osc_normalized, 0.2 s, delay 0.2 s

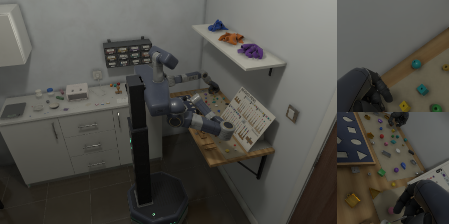R 347 27 978, 0 0 -100, 77 64 -1, 14, tips 17 27 107, 17 67 108, 6 43 74, -10 40 66, -21 39 59. L 648 433 892, 0 0 -100, -100 -3 0, 11, tips 17 -28 107, 17 -66 108, 6 -43 74, -10 -40 66, -21 -39 59. Base. Camera -297 -1358 2062, 23 79 -57, 96 -28 0

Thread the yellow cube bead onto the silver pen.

[0.142, -0.193, 0.081, -0.003, -0.002, 0.191, 0.71, 0.000, 0.000, 0.000, 0.000, 0.000, 0.000, 0.000, 0.000, 0.000, 0.000, 0.000, 0.000, 0.000, 0.000, 0.000, 0.000, 0.003, -0.001, 0.000, 0.000, 0.000, 0.77, 0.000, 0.000, 0.000, 0.000, 0.000, 0.000, 0.000, 0.000, 0.000, 0.000, 0.000, 0.000, 0.000, 0.000, 0.000, 0.000, 0.000, 0.000]
